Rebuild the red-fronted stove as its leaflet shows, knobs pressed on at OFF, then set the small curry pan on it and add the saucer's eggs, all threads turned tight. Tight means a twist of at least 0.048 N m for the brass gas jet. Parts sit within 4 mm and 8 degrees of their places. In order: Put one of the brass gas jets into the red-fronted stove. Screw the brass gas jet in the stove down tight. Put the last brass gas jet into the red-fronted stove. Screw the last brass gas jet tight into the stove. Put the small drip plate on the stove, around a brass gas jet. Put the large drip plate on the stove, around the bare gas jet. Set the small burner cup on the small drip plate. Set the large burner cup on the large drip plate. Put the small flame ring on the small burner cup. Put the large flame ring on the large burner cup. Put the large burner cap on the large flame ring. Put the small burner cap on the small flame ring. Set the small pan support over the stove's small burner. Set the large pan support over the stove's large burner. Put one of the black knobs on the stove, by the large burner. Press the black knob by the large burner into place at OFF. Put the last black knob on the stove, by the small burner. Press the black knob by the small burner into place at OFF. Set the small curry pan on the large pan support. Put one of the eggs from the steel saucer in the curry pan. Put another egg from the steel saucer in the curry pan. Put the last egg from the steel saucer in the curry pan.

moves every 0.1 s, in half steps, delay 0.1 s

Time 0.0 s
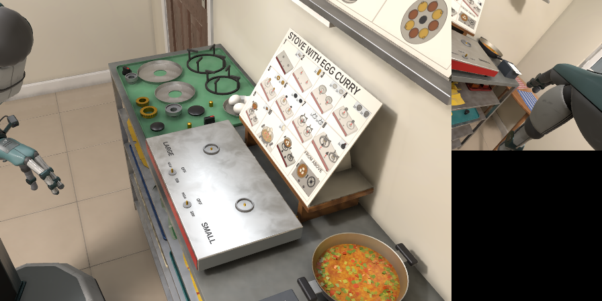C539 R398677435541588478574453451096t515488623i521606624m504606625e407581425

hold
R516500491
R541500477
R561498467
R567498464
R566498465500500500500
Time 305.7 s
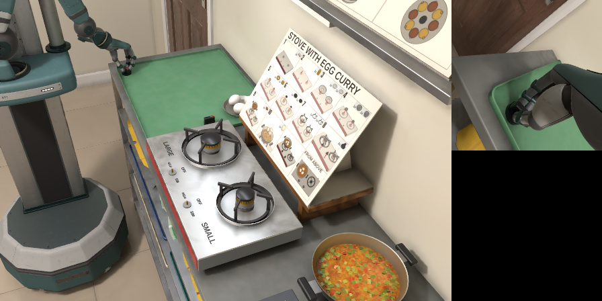C539 R404712639514599493572494569010t515533625i521558626m504558626e348581601

Rt501516494i499491496m500496497
Rt502521492i499488495m500493497
Rt502519493i499488495
Rt502519493i499486495m501492497
hold
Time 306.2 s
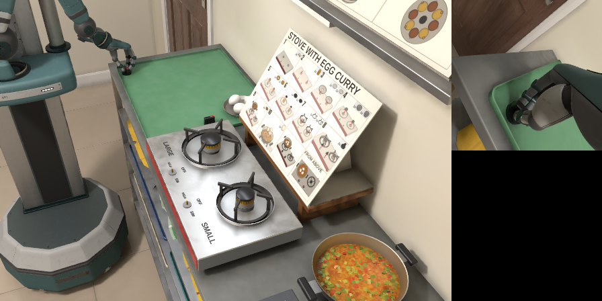C539 R404713639514599493572494569007t515535624i521558625m504558625e348581601

hold
hold
hold
R501500499
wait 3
R499494499
R499488499
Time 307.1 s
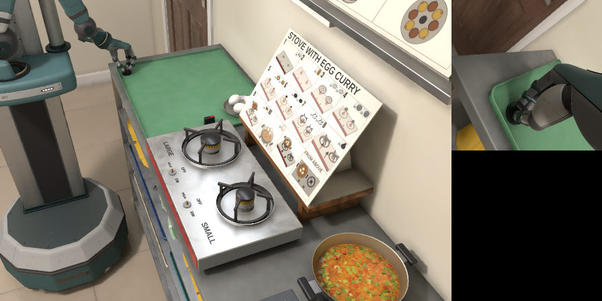C539 R404713639514599493572494569007t515535624i521558626m505558625e348581601

R500478500
R501468499
R507464483500504500500
R515464463500510500500
R529468436500518500500
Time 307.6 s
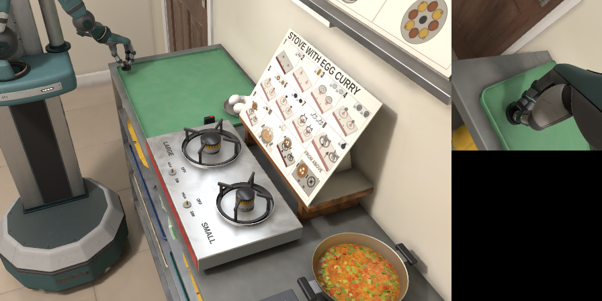C539 R405706637514599493573494568007t515535624i521558626m505558625e343578597

R541472417500526500500
R547478402500530500500
R547482394500532500500
R542484388497532500500
R538484383497532500500
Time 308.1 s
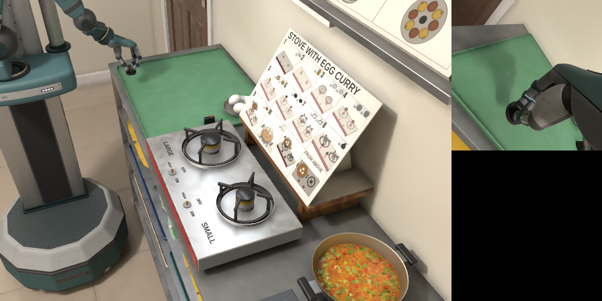C539 R414700616512599490587494548007t515535624i521558626m505558625e338576589

R536486382499534499500
R539488382499534499500
R542490382497532500500
R543490381497530500500
R543490383499530499500
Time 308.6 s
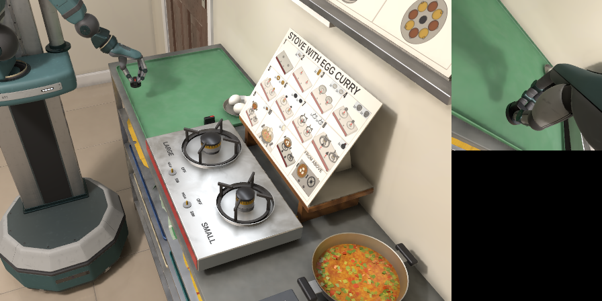C539 R424696588509599487597495522007t515535624i521558626m505558625e338576583

R542492382500530500500
R542492382499528501500
R542492382497526500500
R542490382499524499500
R542492382499524499500
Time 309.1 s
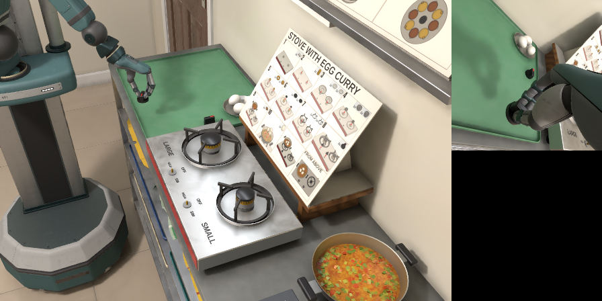C539 R434694560505599485600495498007t515535624i521558626m505558625e344577577

R540492383499522499500
R540494383499520499500
R540492383497520500500
R539492385500518500500
R539492385499518499500
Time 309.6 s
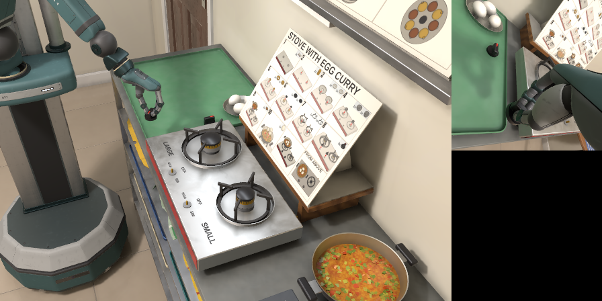C539 R445692532502599484598495480007t515535624i521558626m505558625e353582569

R540494386499516499500
R540494386499516499500
R540494386499514499500
R540492386499514499500
R542492388499512499500
